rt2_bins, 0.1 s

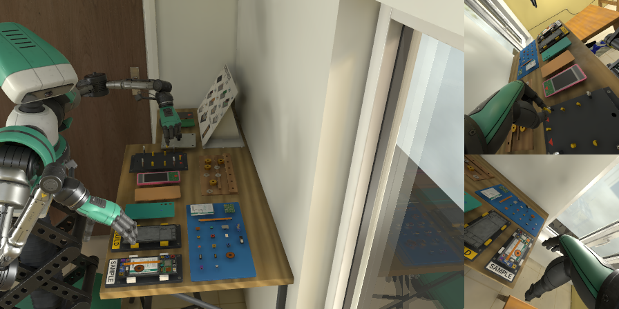R 322 -435 1029, 0 0 -100, 100 0 0, 96, tips 15 -12 123, 21 106 124, 4 106 125, -13 107 122, -28 104 102. L 473 214 965, 2 0 -100, -21 98 -1, 0, tips 15 -37 124, 16 -54 126, 7 -45 63, -10 -43 56, -22 -42 51. Base. Camera 495 -1339 1761, 13 87 -48, 99 -14 3

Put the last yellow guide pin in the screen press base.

0 128 128 128 128 128 128 0 128 128 128 128 128 128 128 128 128 128 128 128 128 128 128 110 132 127 128 128 113 255 128 128 128 128 128 128 128 128 128 128 128 128 128 128 128 128 128 128
